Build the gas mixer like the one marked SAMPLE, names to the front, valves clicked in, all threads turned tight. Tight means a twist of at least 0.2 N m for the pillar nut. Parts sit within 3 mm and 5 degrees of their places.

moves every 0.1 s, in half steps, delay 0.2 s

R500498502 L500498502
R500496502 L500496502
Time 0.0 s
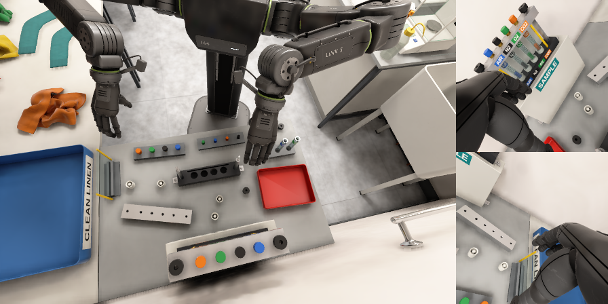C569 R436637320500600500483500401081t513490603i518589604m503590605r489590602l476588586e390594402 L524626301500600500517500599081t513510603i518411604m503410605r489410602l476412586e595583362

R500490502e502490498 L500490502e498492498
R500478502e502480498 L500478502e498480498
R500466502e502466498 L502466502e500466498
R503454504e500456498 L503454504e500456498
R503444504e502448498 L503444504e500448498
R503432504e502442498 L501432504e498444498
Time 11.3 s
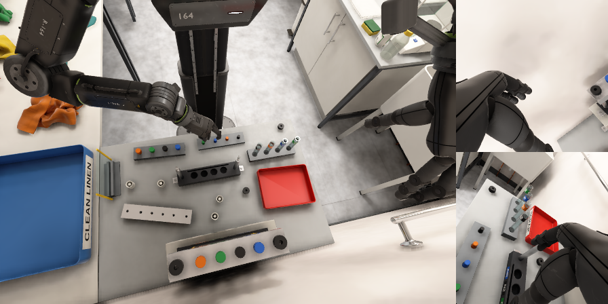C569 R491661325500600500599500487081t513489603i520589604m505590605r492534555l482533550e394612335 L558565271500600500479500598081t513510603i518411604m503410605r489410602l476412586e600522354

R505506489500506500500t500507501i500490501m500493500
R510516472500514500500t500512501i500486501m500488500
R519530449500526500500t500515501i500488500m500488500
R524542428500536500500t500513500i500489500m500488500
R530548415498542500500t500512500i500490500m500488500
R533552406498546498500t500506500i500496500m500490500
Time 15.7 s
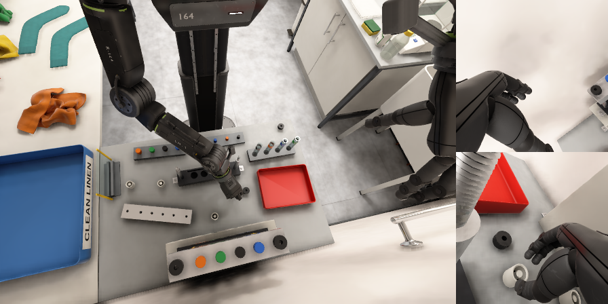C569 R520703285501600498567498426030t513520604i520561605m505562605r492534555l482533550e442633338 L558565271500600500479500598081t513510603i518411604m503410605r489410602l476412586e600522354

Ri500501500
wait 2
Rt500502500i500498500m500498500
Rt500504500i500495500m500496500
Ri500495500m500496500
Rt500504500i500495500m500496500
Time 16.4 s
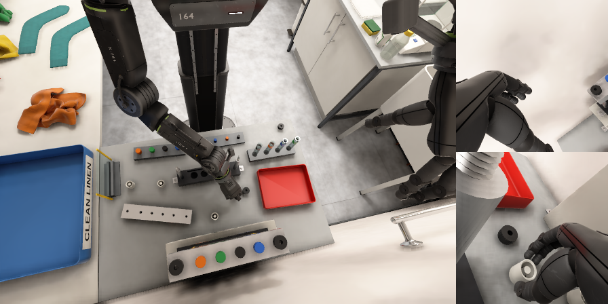C569 R520706285501600498567498426030t513518604i520560605m505561605r492534556l483533550e444633338 L558565271500600500479500598081t513510603i518411604m503410605r489410602l476412586e600522354

Ri500495500m500496500
Rt500498500i500500499m500496500
Ri500501499m500495500
Rt501507498i499496499m500499499r500500499
Rt501516497i499492499m500497499r500500497l500500498
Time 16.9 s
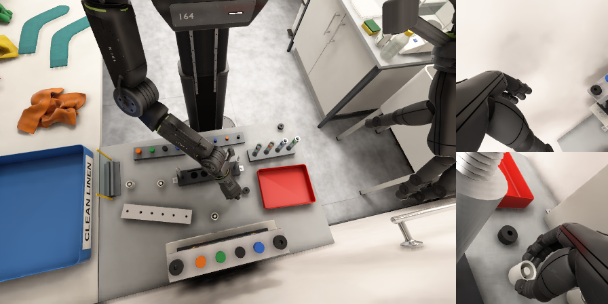C569 R520706285501600498567498426023t513520604i520555605m505555605r492534556l483533550e444633338 L558565271500600500479500598081t513510603i518411604m503410605r489410602l476412586e600522354

Rt501513497i499494499m500499498
R498496502t501512497i499493498m500496498l500500498
R498482502i499492498r500500498l501500498
R495462509500504500500t501512497m499495498r500500498
R488446530500508500500r500500498l500500498
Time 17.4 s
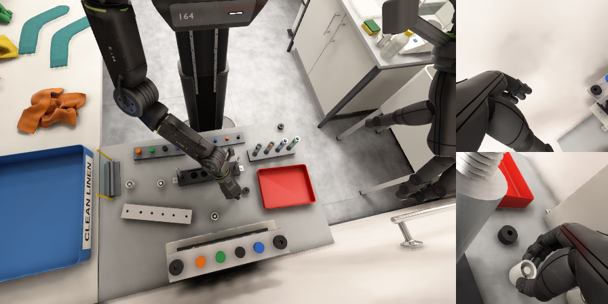C569 R520706285501600498567498426019t513523604i520555605m506555605r492534553l482533547e444633338 L558565271500600500479500598081t513510603i518411604m503410605r489410602l476412586e600522354

R476438556500514500500r500500498l500500498
R463442580500518500500t501514496i498491497m500494498r500500498
R457450593500520498500t501516495i498490497r500500498l500501498e440516573
R458474591500518500500t502517495m500493498
R466496575500516500500m500494498r500501499
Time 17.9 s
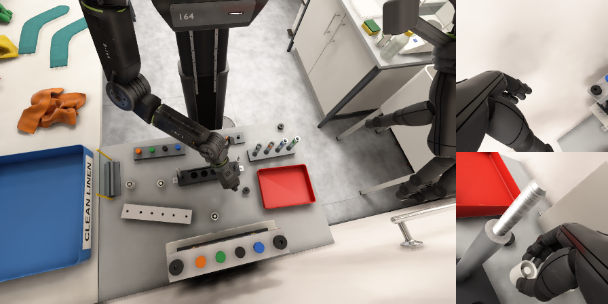C569 R516696294501600498562498421019t512523604i520554605m505554604r492533550l482533545e436635344 L558565271500600500479500598081t513510603i518411604m503410605r489410602l476412586e600522354

R477518552l500501499
R488528528500508500500
R494526513r499501499
hold
hold
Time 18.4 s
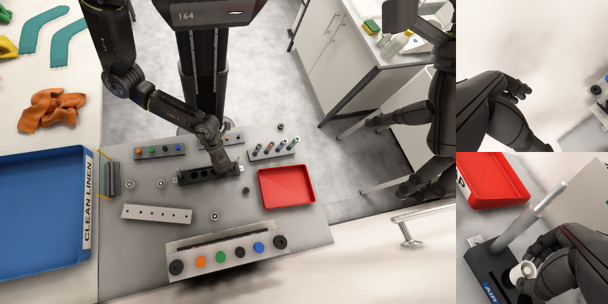C569 R511697306501600498554498416019t513523604i520554605m505554605r492534548l482535543e430637356 L558565271500600500479500598081t513510603i518411604m503410605r489410602l476412586e600522354

hold
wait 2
R500502500501500496500
R500506500503500492500
R498510500503500490500
R498512500
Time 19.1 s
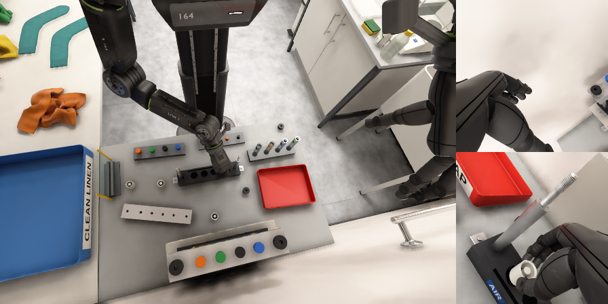C569 R511698306502600498554498416019t513523604i520554605m505554605r491535547l482535543e430637357 L558565271500600500479500598081t513510603i518411604m503410605r489410602l476412586e600522354

R498512500
R498514502
R498514502
R498514502t501516495i499489496r500501499
R498514500
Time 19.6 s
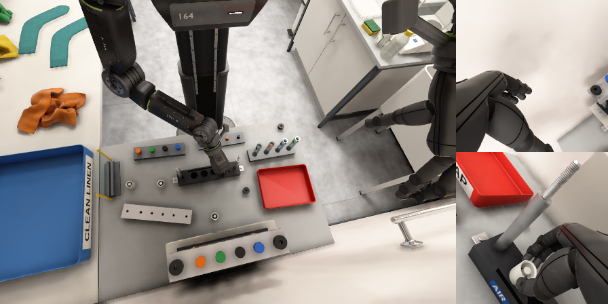C569 R511700306506600499554496416019t513523604i520554605m505554605r491535547l482535543e430637357 L558565271500600500479500598081t513510603i518411604m503410605r489410602l476412586e600522354

R498512500
R498508500
hold
hold
hold
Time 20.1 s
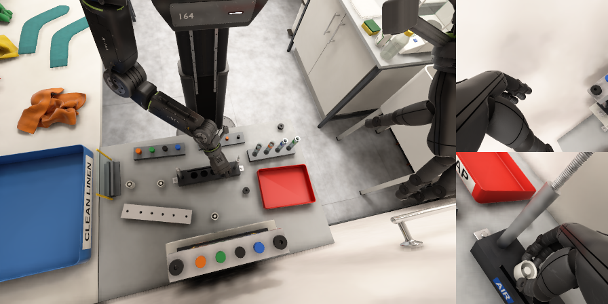C569 R511703306506600499554496416018t512523604i521554605m505554605r491536547l482535543e431637357 L558565271500600500479500598081t513510603i518411604m503410605r489410602l476412586e600522354

R500500502t502515496i498491497m500495498
R500498502t501507498i499496499m500498499
R498494502t500499500i500501500m500501500
R498490500t500499500
R498474500t500499500i500501500m500502500
R497460494500500502500t500498500i500502500m500502500
R494448469t500496500i500504500m500504500
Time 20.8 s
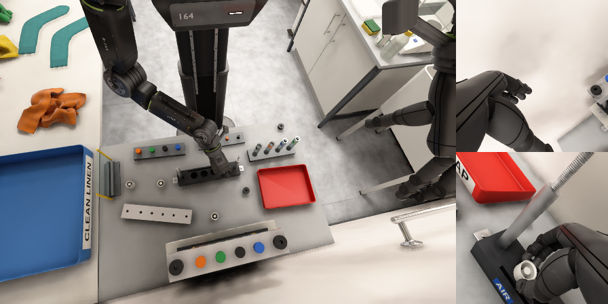C569 R511703306506600499554496416022t512521604i521555605m505556605r491536547l482535543e431637357 L558565271500600500479500598081t513510603i518411604m503410605r489410602l476412586e600522354

R489446439t501493500i500508500m500507500r500500503l500500502
R485456405498500502500r500499503l500499502e496482426
R481468383i499505500r500498506l500498505
R477476370499500504500t500499500m500502500r500500503l500499503
R477478366r500500503
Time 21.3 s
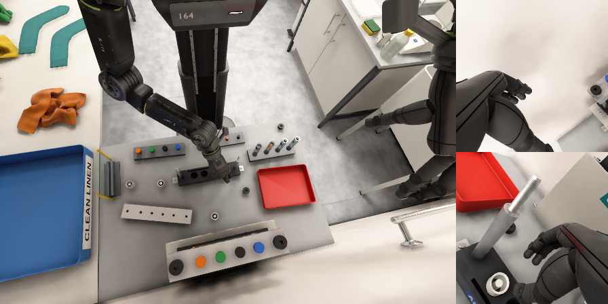C569 R510694298505600499554497416035t512515604i521562605m505563605r492535549l482534544e429636352 L558565271500600500479500598081t513510603i518411604m503410605r489410602l476412586e600522354

R477478370499500504500r500500502l501500501
R479482378
R481496398r500500502l500500501
R484516419498500502500l500500501
R491530451r500500501l500500501
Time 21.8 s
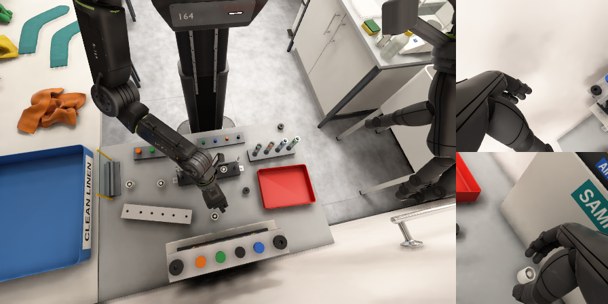C569 R506690272502600499554498416038t512514604i520564605m505565605r492534554l482533548e431630334 L558565271500600500479500598081t513510603i518411604m503410605r489410602l476412586e600522354

R494536475l500500501
R497526492r500499501l500500501
R498514500
hold
hold
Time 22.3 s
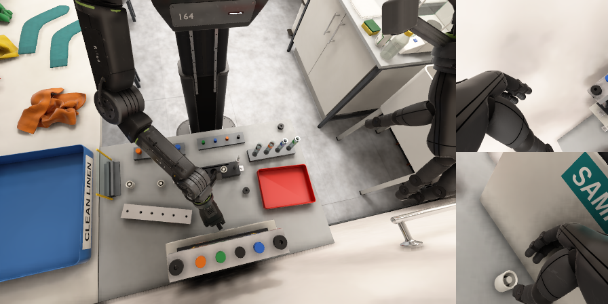C569 R504695261501600499554498416038t512514604i520564605m505565605r492534555l482533549e437627328 L558565271500600500479500598081t513510603i518411604m503410605r489410602l476412586e600522354

hold
R498514502t500503500i500497500m500498500
R498530502i500499500m500499500
R498544502t501508499i500496499m500497499r500500498l501500499
R500548502498502500500t500499500i500500501m501500500r500500499l501500500
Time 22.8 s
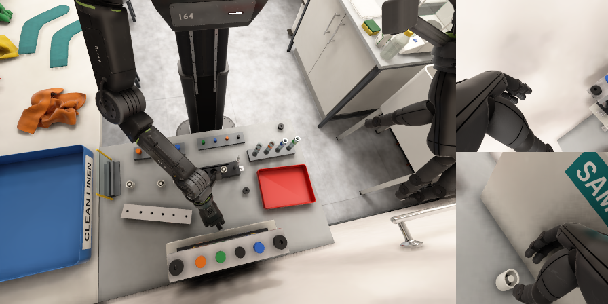C569 R504697261501600498554498416036t512515604i520563605m505564605r492533556l482533550e437627328 L558565271500600500479500598081t513510603i518411604m503410605r489410602l476412586e600522354

R498544502t500505499i500497500m500497500
R499534504t500498501i500499500m500499501r500500501l500500501
Rt500504500i500497499m500499500
Rt500498500i500501500
R498502502t500498500
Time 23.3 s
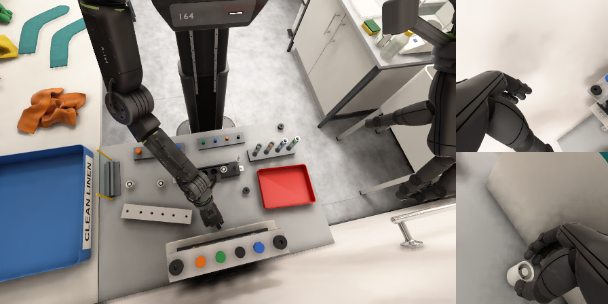C569 R504706261501600498553498415029t513519604i520560605m505561605r492533555l482533550e443628328 L558565271500600500479500598081t513510603i518411604m503410605r489410602l476412586e600522354

hold
hold
hold
Rt500504500i500495500m500496500
hold
Rt500504500i500495500
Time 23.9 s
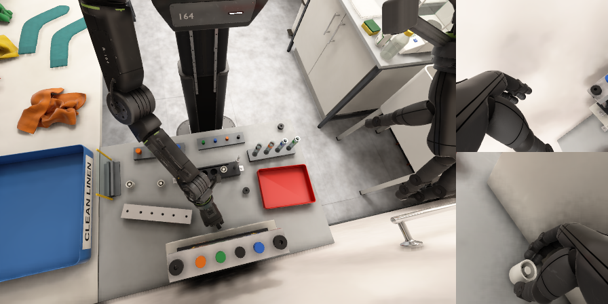C569 R504706261501600498553498415031t513518604i520561605m505561605r492533556l482533550e444628329 L558565271500600500479500598081t513510603i518411604m503410605r489410602l476412586e600522354

Rt500504500i500495500m500496500
Ri500495500
Rt500499500i500500499m500496501
Rt500504499i500498499m500499500
Rt501512497i499495498m500497498r500500498l500500498
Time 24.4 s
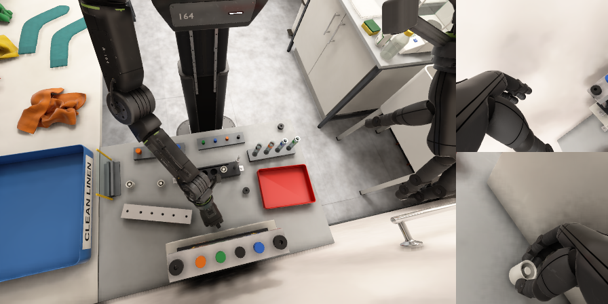C569 R504706261501600498553498415021t513521605i520555606m505556605r492533556l482533550e444628329 L558565271500600500479500598081t513510603i518411604m503410605r489410602l476412586e600522354

Rt502517495i499493498m500495497
Rt501512497i499494499m500496498r500500497l501500498
R498488502m500495498l501500498
R499472504i499493498r500500498
R499456518i499493498r500500498l500500498
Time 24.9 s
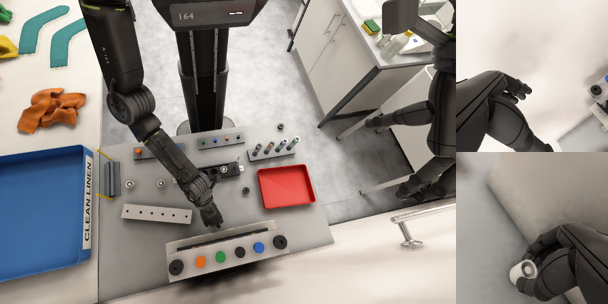C569 R504706261501600498553498415019t513523604i520555605m505556605r492533553l482533548e444628329 L558565271500600500479500598081t513510603i518411604m503410605r489410602l476412586e600522354

R498444543
R495446576r500500498l500500498e433516542
R493456604t502513496m500494498r500500498
R491466624t502515496i498492498r500500498l500501498
R491472633t502517495i498491497m499493497r500501498
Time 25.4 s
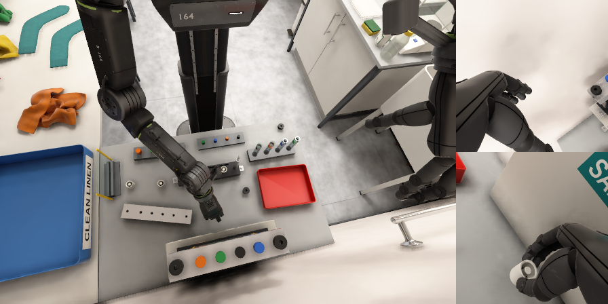C569 R503698268501600497553497415019t512523604i520554605m505555604r492533550l482533545e436630332 L558565271500600500479500598081t513510603i518411604m503410605r489410602l476412586e600522354

R491476633
R492478626502498500500l500501499
R494490614t503516495m500493498r500501499
R495508594
R495524567
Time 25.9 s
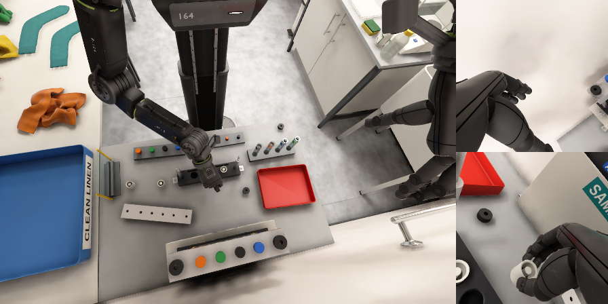C569 R502692293501600497553497416018t512524604i520554605m505555604r492534548l482535543e424634348 L558565271500600500479500598081t513510603i518411604m503410605r489410602l476412586e600522354

R497534539
R499532518t502516495r499501499
hold
hold
R498502502
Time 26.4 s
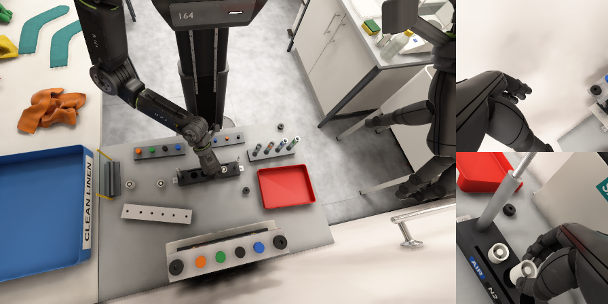C569 R501697304501600498554498416019t513523604i520554605m505555605r492535547l482535543e422635357 L558565271500600500479500598081t513510603i518411604m503410605r489410602l476412586e600522354

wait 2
R498500502502500498500
R498504500501500494500
R498508500503500493500
R498512500
R498512502
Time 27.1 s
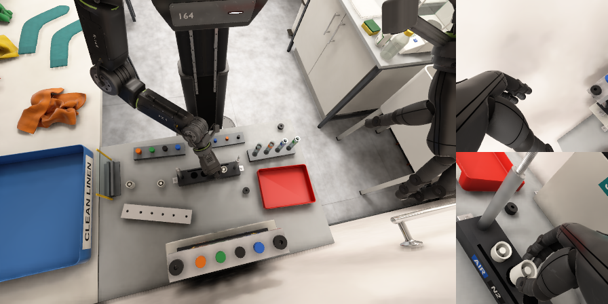C569 R501698304502600499554498416019t513523604i520554605m505555605r491536547l482535543e422635357 L558565271500600500479500598081t513510603i518411604m503410605r489410602l476412586e600522354

R498514502500500498500t501516495r500501500
R498514502
R498514502
R498514502
R498514502
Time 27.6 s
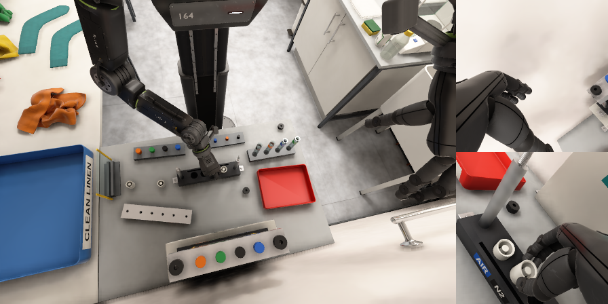C569 R501701304504600500554497416018t513523604i520554605m505555605r491536547l482535543e423635358 L558565271500600500479500598081t513510603i518411604m503410605r489410602l476412586e600522354

R500512502
hold
hold
hold
hold
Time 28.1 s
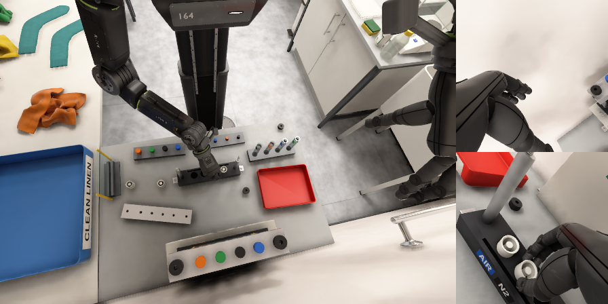C569 R501703304505600499554497416018t512523604i520554605m505555605r491536547l482535543e424636358 L558565271500600500479500598081t513510603i518411604m503410605r489410602l476412586e600522354

R498500500t501511497i499494498m500495498
R498498500t500503500i500499500m500499500
R498494500t500499500i500501500m500501500
R498490502t500499500i500501500m500501500
R498472502t500498500i500502500m500502500e489496492
R498452502t500498500i500503500m500502500e480494489
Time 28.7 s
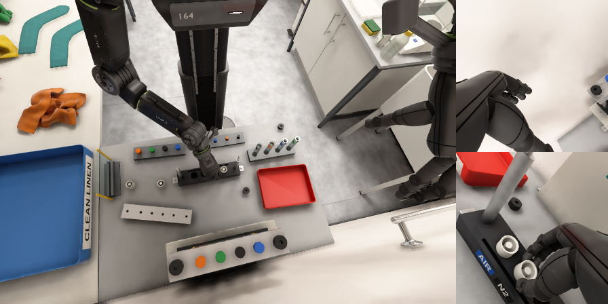C569 R501703304504600500554497416022t512522604i520556605m505556605r491536547l482535543e424636358 L558565271500600500479500598081t513510603i518411604m503410605r489410602l476412586e600522354

R494424499t500493500i500507500m500507500r500500501l500500501
R484402498i500507500r500500503l501498502
R458392492500500502500t501495500r500499503l500498504
R432394488r500498506l500499503
R402408482l500500502
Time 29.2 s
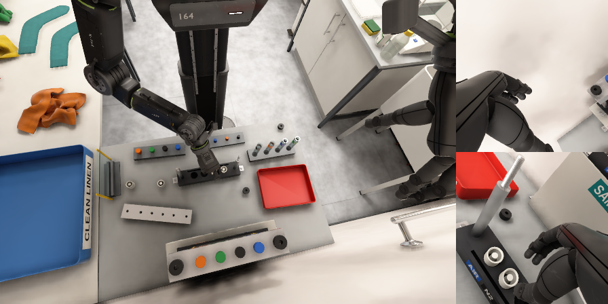C569 R500691304505600499554497416035t512515604i520563605m505563605r491536549l482534544e419634356 L558565271500600500479500598081t513510603i518411604m503410605r489410602l476412586e600522354

R384426478498500502500r500500503l500501503
R371452474r500500502
R365478471m501501500l500500501e391418489
R364504467l501500501
R366526465500500502500
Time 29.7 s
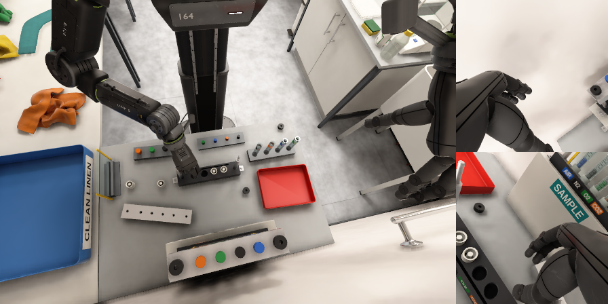C569 R480675299503600499554497416037t513514604i520564605m505564605r491534555l481534549e401625354 L558565271500600500479500598081t513510603i518411604m503410605r489410602l476412586e600522354

R378550465
R393566471l500499501
R422578479498502502500
R448582487
R473574494
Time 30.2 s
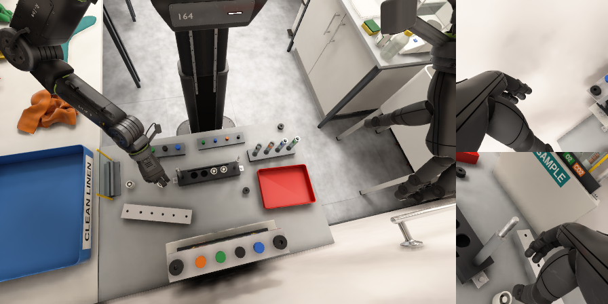C569 R455683292503600499554498416038t513514604i520564605m506565605r491534555l482533550e385611353 L558565271500600500479500598081t513510603i518411604m503410605r489410602l476412586e600522354

R488560500
R496536501
R500518502
hold
hold
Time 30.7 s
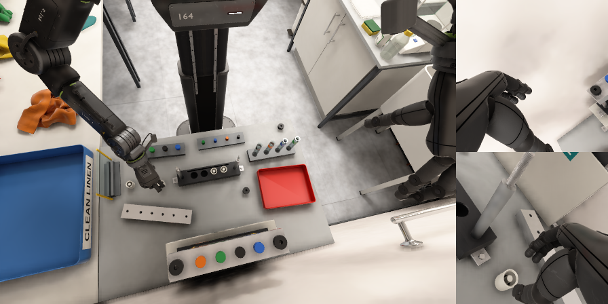C569 R450695291502600498553497415038t513514604i520564605m506565605r491534555l482533550e388614354 L558565271500600500479500598081t513510603i518411604m503410605r489410602l476412586e600522354

hold
R501514504t500503500i500497500m500497500
R501530504i500498500m500499500
R503544504t500509499i499496499m499496499r500500499l501500499
R502548502t500501500i500499500m500499500r500499500l501500500
R500544502500498502500t500506499i500496499m500496499l500500499
